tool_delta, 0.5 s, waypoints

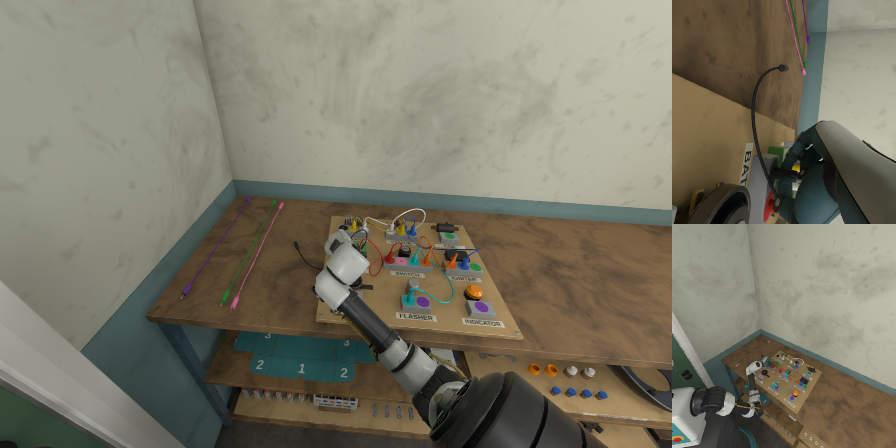R 59 530 570, 50 66 56, -72 -4 70, 0, tips 15 36 106, 18 58 109, 6 45 63, -10 43 56, -22 42 51. Base. Head -41 34. Camera 561, 2 60 80, 100 -4 0

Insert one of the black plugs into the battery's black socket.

R497501483500501500528t502480501i498519499m500498512r500498511l500498508 B500500500
